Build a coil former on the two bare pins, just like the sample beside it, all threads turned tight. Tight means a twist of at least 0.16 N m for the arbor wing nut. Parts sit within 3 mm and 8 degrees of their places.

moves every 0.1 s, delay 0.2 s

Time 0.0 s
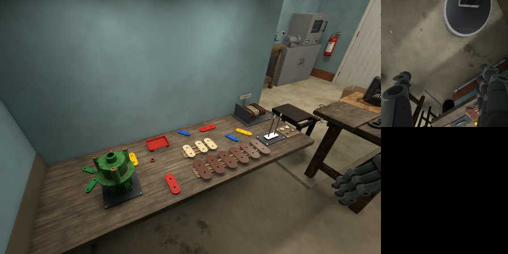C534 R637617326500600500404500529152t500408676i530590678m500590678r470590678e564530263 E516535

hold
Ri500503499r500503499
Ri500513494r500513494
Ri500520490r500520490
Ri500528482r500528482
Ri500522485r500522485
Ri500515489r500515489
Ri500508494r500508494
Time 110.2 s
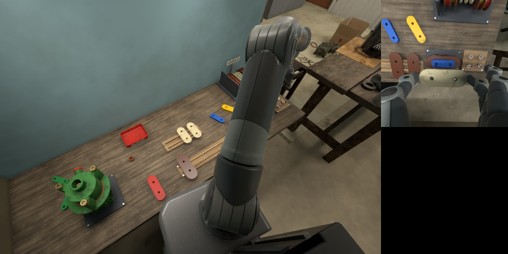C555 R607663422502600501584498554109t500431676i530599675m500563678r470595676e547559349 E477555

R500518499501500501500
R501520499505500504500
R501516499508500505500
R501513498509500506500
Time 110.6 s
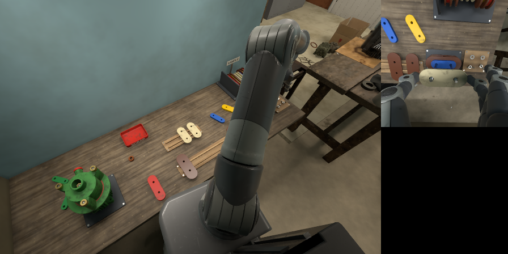C555 R607667422501600502584498554109t500431676i530599675m500563678r470595676e548560350 E477555

R501512498509500506500
R501513498509500506500
R501513498509500506500
R501513498509500505500
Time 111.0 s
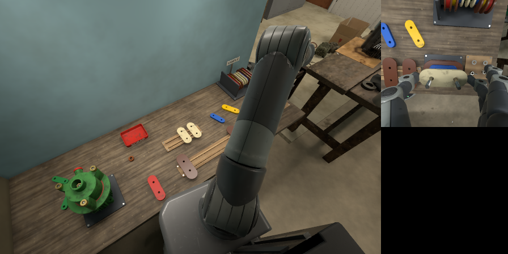C555 R607673422494599513584498554109t500430676i530599675m500563678r470595676e554559346 E477555

R501513499509500505500
R501512499509500506500
R501513498509500506500
R500516498508499505500
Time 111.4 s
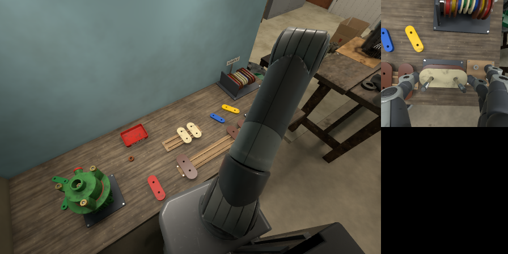C555 R607679421485595527584498554109t500430676i530599675m500563678r470595676e562559342 E477555

R500518499506499504500
R500516500504500503500
R500512500
R499507499500500500500
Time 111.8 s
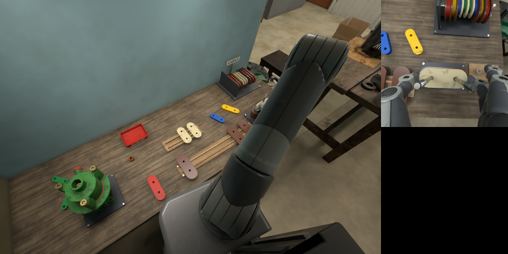C555 R607686421478590538584498554109t500430676i530599675m500563678r470595676e571561339 E477555

R500502500
R500500500
hold
Rt500508500i500499500m500489500
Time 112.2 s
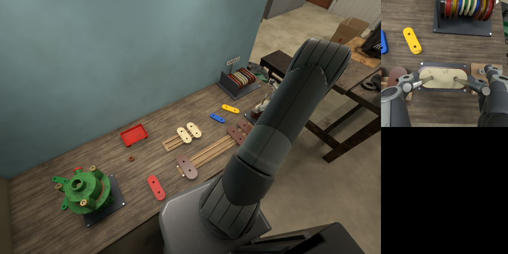C555 R607690421477589539584498554109t500430676i530599675m500563678r470595676e573563339 E477555

Rt500503500m500496500
R500500500t500499500i500501500m500501500
R500497500t500498500i500501500m500502500
R500493500t500496501m500503500
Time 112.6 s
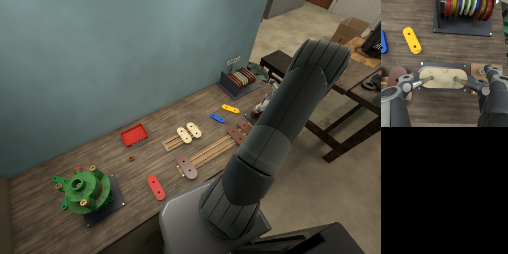C555 R607690421477589539584498554109t500430676i530598675m500563678r470595676e573563339 E477555

R500487500
R500485500t500497500i500503498m500504500r500504498
R500490500t500497500i500513492m500508500r500516491
Ri500514491r500517491
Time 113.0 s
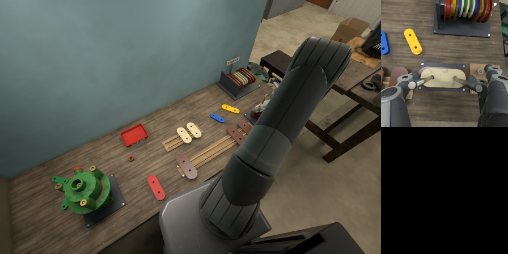C555 R607687421477589539584498554116t500427676i530600675m500566678r470595676e572562338 E477555

R500500500t500499500i500515490r500516490
Ri500513490r500515489
R499498500t500498500i500512490m500496500r500513489
R500489500498500500500t500505499m500488500
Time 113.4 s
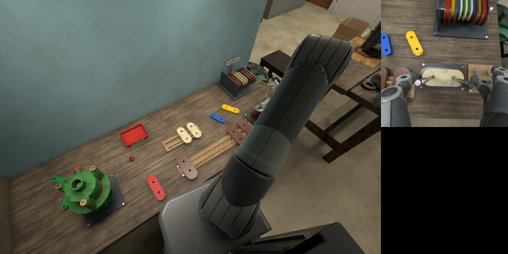C555 R607684421477589539584498554126t500424676i530613667m500573678r470612668e571560337 E477555

R500479500495500499500t500509499m500488500
R499477502490500495500t500511499m500488500
R498481503486500491500t500509500m500495500
R497483504483500489500t500507500m500496500
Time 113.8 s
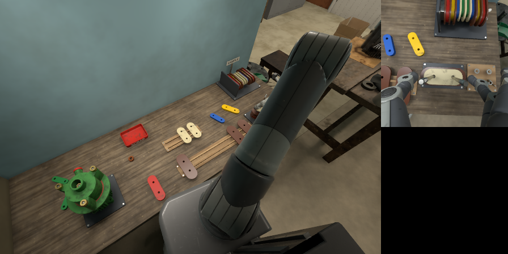C555 R607679421477591536584500554113t500427676i530624657m500564678r470624657e568558338 E477555

R498481503482500489500t500507500
R498474503484500489500t500498500i500500501m500494500r500500501
R496467502486499490500t500507501i500495504m500481499r500497503
R483462496491495494500t500503500i500501500m500500501r500500501
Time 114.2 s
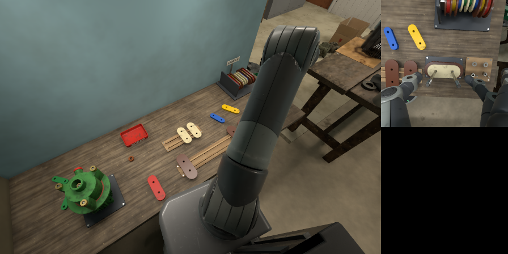C555 R607671421491599514584500554099t500436676i530624657m500558678r470624657e555558345 E477555

R468462488496491498500i500501499m500505500
R453470481499488499500m500510500r500501499
R444481478500486500500
R440488478499485500500r500502498
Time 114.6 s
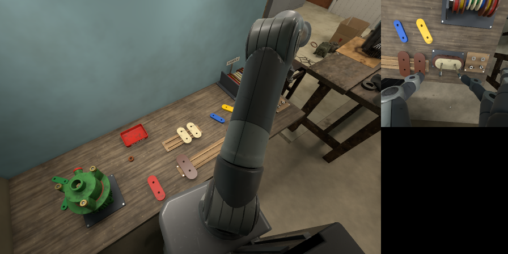C555 R600655419500600500581500559090t500440676i530624657m500553679r470625657e544552344 E477555

R440488477499484500500
R440487476499484500500
R440487476499485500500
R440488477499485501500
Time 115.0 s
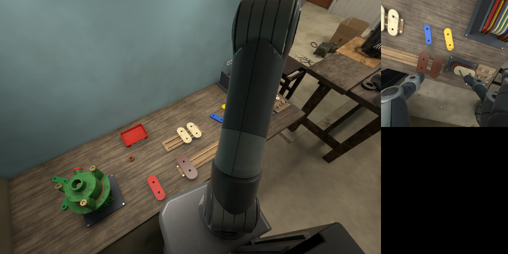C555 R574648410501600501565499576094t500440676i530625657m500557678r470622659e531537330 E477555

R440488478499485501500
R440488477499484500500
R440488477499484500500
R440488477499485501500
